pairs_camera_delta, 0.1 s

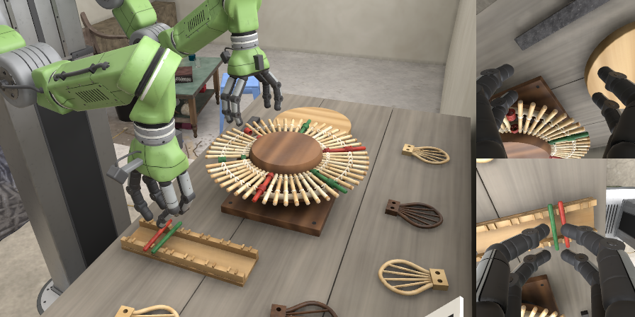R -128 89 726, -3 83 56, -82 -34 45, 12, tips 19 -14 147, 18 14 147, -18 14 147, -18 -14 147. L 37 -111 1007, 14 90 41, 79 -35 51, 99, tips 18 58 147, 18 -57 147, -18 -58 147, -18 57 146. Base. Camera 537, -4 -85 -52

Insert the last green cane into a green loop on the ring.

R: position x=-1 y=+9 z=-6 rotation rx=+4.5 ry=-6.4 rz=+4.4 grip=+1 thumb thumb_x=+0 thumb_y=+0 thumb_z=+0 index index_x=+0 index_y=+0 index_z=+0 middle middle_x=+0 middle_y=+0 middle_z=+0 ring ring_x=+0 ring_y=+0 ring_z=+0 | L: position x=-4 y=-6 z=+7 rotation rx=+0.1 ry=+0.0 rz=+0.0 grip=+1 thumb thumb_x=+0 thumb_y=+0 thumb_z=+0 index index_x=+0 index_y=+0 index_z=+0 middle middle_x=+0 middle_y=+0 middle_z=+0 ring ring_x=+0 ring_y=+0 ring_z=+0 | base forward=+0 left=+0 turn_left=+0.0
